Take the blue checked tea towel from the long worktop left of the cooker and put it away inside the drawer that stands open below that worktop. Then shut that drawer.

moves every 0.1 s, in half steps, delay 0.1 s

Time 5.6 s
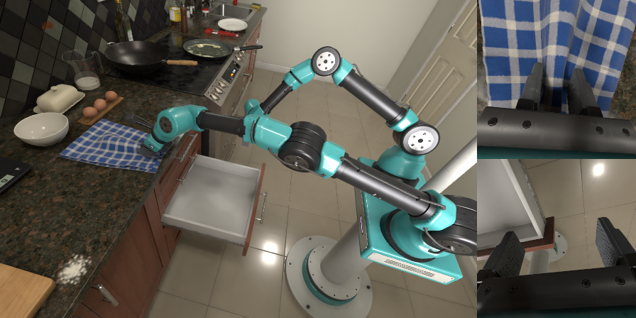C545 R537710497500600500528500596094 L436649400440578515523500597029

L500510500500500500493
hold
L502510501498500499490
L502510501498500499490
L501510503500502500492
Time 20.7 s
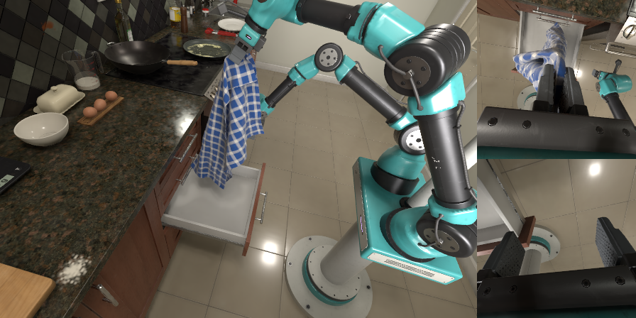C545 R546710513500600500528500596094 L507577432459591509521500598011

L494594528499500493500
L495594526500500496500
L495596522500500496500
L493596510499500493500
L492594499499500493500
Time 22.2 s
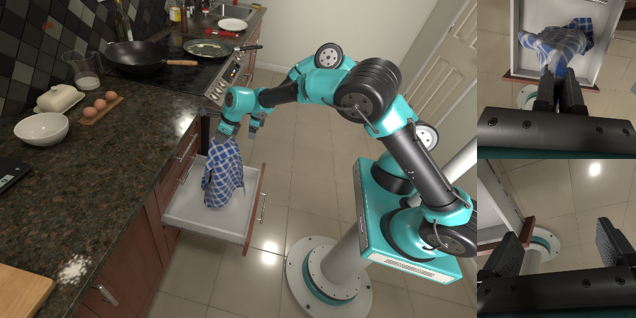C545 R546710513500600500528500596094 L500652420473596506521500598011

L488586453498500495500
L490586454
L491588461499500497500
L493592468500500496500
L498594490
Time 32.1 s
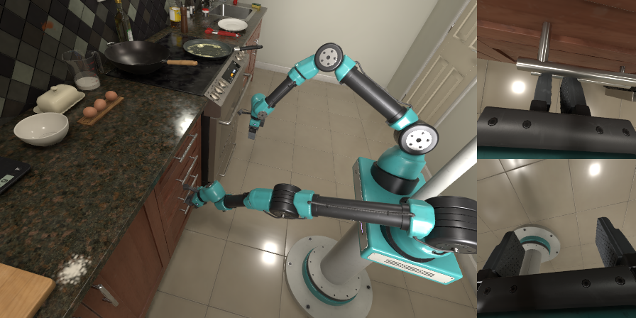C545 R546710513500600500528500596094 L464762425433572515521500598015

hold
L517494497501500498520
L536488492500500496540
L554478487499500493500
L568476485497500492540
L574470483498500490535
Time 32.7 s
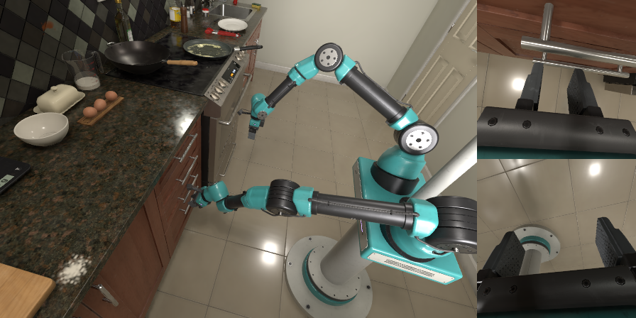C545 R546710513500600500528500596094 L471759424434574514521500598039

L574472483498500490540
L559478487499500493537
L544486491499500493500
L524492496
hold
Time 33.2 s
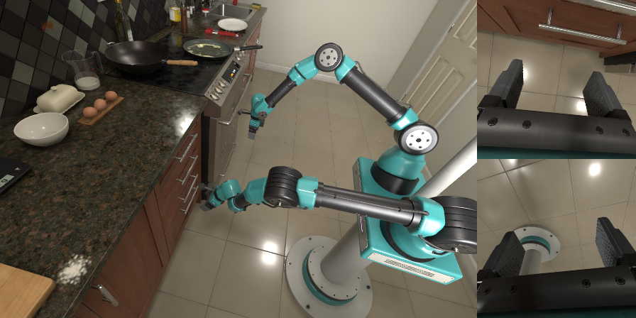C545 R546710513500600500528500596094 L488753420439578513521500598084

hold
hold
hold
hold
hold
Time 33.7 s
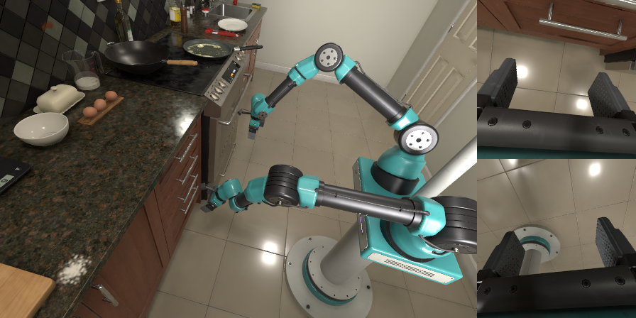C545 R546710513500600500528500596094 L489752420440579513521500598094

hold
hold
hold
hold
hold
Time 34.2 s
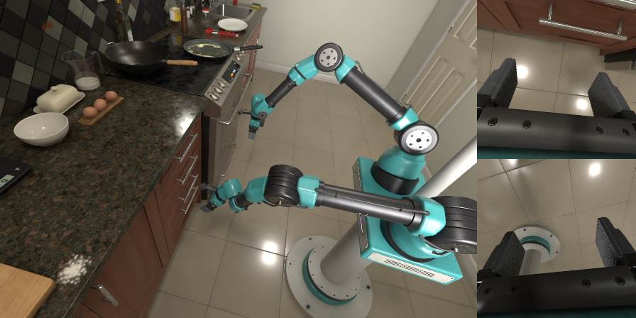C545 R546710513500600500528500596094 L489752420440579513521500598094

done
